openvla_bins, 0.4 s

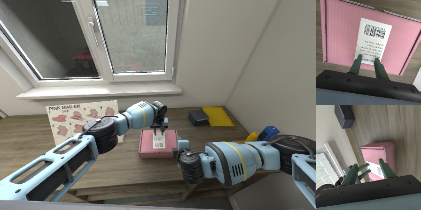R 108 212 558, -2 2 100, 0 100 -2, 60. L 6 190 704, 0 81 58, -100 0 0, 36. Base. Camera 680, 0 -78 -63

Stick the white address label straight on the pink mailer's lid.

177 104 115 100 127 128 140 128 138 111 128 128 128 83 128 128 128
